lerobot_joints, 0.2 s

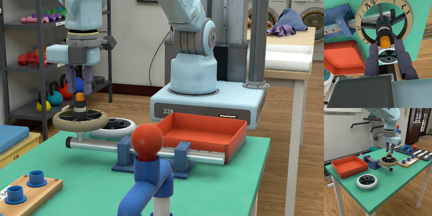R joints 10 47 3 66 -26 80 -29, 689 -93 940, -1 0 -100, -1 -100 0, 26. Torso joints 462. Camera 1704 361 1198, -93 -26 -26, -27 96 1
{"j1.pos": 10.1, "j2.pos": 47.1, "j3.pos": 3.5, "j4.pos": 65.7, "j5.pos": -25.6, "j6.pos": 80.0, "j7.pos": -29.1, "grip.pos": 35, "t1.pos": 462.4}

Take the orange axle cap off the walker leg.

{"j1.pos": 10.4, "j2.pos": 47.8, "j3.pos": 3.6, "j4.pos": 66.5, "j5.pos": -25.0, "j6.pos": 78.1, "j7.pos": -28.5, "grip.pos": 26, "t1.pos": 462.5}
